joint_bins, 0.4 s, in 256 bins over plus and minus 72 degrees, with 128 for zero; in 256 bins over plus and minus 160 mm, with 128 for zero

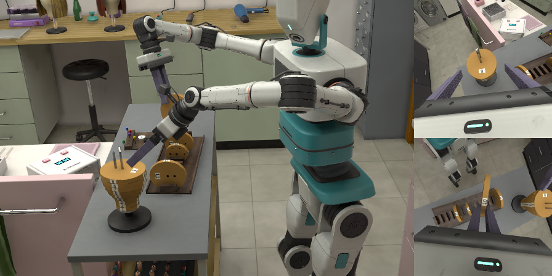R joints 99 40 -76 73 113 -107 -93, 498 -200 280, -16 33 -93, 73 68 11, 14. L joints 123 36 -123 100 -92 35 35, 623 97 251, 61 -36 -70, -55 -84 -4, 128. Torso joints 403. Base. Camera 725 1530 994, -18 -88 -45, -97 23 -6

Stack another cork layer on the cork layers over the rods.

127 117 127 118 142 138 152 0 148 145 127 160 122 137 119 255 128 128 128 128
